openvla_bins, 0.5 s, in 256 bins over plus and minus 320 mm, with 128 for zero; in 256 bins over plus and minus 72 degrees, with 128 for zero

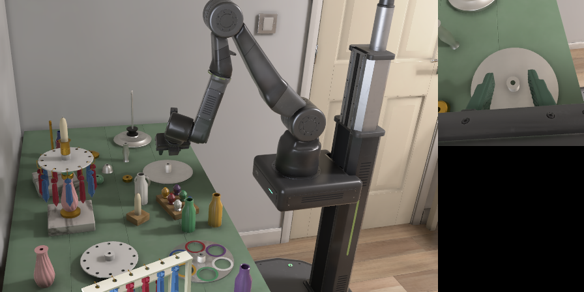R -177 17 1755, -23 35 91, 96 -6 27, 46. Base. Camera 867, 6 -90 -43

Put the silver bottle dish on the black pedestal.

128 131 128 128 128 128 107 128 128 128
